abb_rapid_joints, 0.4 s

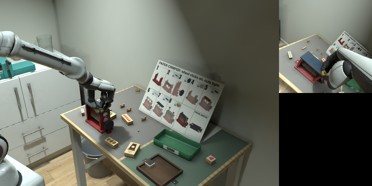R joints 8 -3 126 -5 22 -6, 580 -50 138, 1 0 -100, 99 -13 1, 14, tips 15 47 175, 34 81 177, 8 85 178, -14 61 80, -31 59 72. Torso joints 445. Base. Camera -265 -853 831, 73 50 -47, 56 -83 0
MoveAbsJ [7.9,-3.0,126.4,-4.8,21.8,-6.5], vmax, fine, tool0;
g_MoveTo 14.3;
Set_thumb [14.6,47.4,175.4];
Set_index [33.9,81.0,177.1];
Set_middle [8.3,84.9,177.7];
Set_ring [-14.1,61.5,79.6];
Set_little [-31.3,59.2,72.1];
Set_torso [445.2];
Set_base [0.0,0.0,0.0];

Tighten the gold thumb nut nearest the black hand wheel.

MoveAbsJ [7.9,-3.0,126.5,-6.0,21.8,-4.9], vmax, fine, tool0;
g_MoveTo 18.7;
Set_thumb [14.4,44.5,175.8];
Set_index [34.1,82.7,177.2];
Set_middle [7.7,87.5,178.1];
Set_ring [-14.3,61.8,79.3];
Set_little [-30.8,59.2,72.0];
Set_base [0.2,0.1,0.0];
